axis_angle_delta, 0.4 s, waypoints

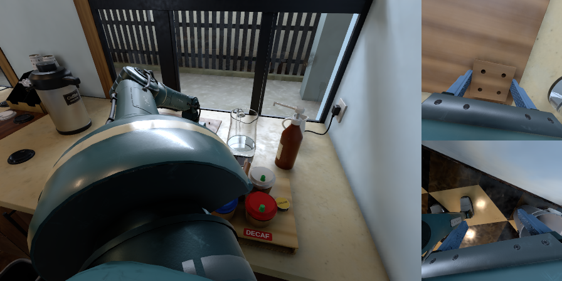R 91 -360 488, 0 -1 -100, 2 -100 1, 110. L 224 751 883, 6 6 -100, 80 -60 1, 80. Base. Head 70 36. Camera 59 81 1418, 28 76 -59, 94 -34 0

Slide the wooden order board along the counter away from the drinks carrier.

left position: 1.0 3.1 0.2; rotation: 0.19 -0.07 -0.98 4.2; gripper: 7.0
base: 0.0 0.0 0.0
